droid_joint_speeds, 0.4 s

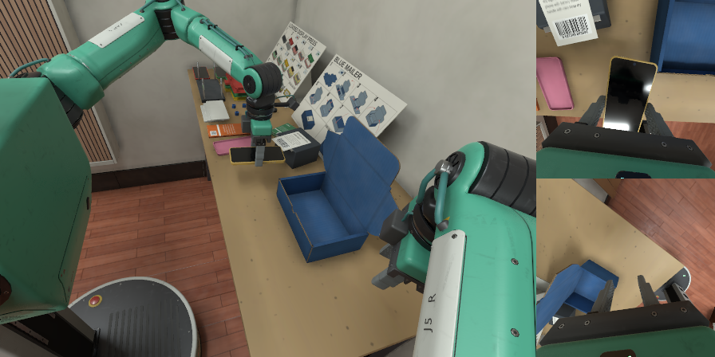R joints 100 45 -81 90 -77 98 -87, 627 -241 216, 1 16 -99, -70 -70 -12, 44. L joints 115 42 -112 110 107 -80 56, 541 188 124, -1 -1 -100, -11 -99 1, 72. Torso joints 529. Base. Camera 365 -372 573, 27 68 -68, 95 -29 8

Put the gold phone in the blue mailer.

[0.00, 0.00, 0.00, 0.01, 0.00, -0.01, 0.00, 0.60, -0.15, -0.30, 0.16, -0.32, 0.01, -0.06, -1.00, 0.44, 0.003, 0.000, 0.000, 0.000]
